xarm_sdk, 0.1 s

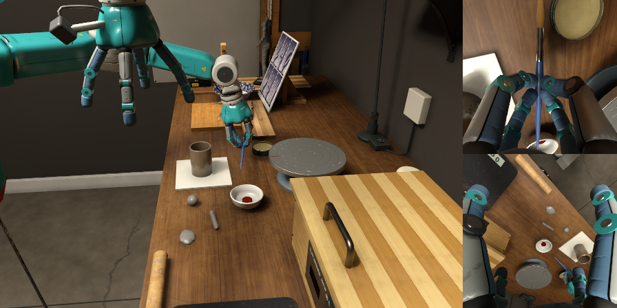R 412 79 1161, 0 0 -100, 0 100 0, 126, tips 0 -73 123, 72 0 123, 0 72 123, -72 0 123. L 603 486 869, 20 -1 -98, 77 62 15, 8, tips 0 9 123, 12 0 123, 0 -12 122, -9 0 123. Camera 512 -424 1339, 5 87 -49, 100 -7 -2
right.set_servo_cartesian([411.7, 78.5, 1160.6, -180.0, -0.1, -180.0])
right.set_gripper_position(850)
right.move_thumb(0.0, -72.5, 123.2)
right.move_index(72.4, 0.0, 123.3)
right.move_middle(0.0, 72.4, 123.3)
right.move_ring(-72.4, 0.0, 123.3)
left.set_servo_cartesian([603.0, 485.8, 868.9, 171.1, 7.7, 127.5])
left.set_gripper_position(54)
left.move_thumb(0.0, 9.0, 123.0)
left.move_index(11.7, 0.0, 123.1)
left.move_middle(0.0, -12.5, 122.5)
left.move_ring(-9.2, 0.0, 122.9)

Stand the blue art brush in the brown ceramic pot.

right.set_servo_cartesian([411.8, 78.5, 1160.6, -180.0, 0.0, -180.0])
left.set_servo_cartesian([603.5, 486.0, 870.0, 170.6, 7.9, 126.9])
left.set_gripper_position(0)
left.move_thumb(0.0, 2.1, 119.6)
left.move_index(-1.3, -3.0, 116.1)
left.move_middle(0.0, -1.9, 116.5)
left.move_ring(-0.2, -2.5, 117.9)
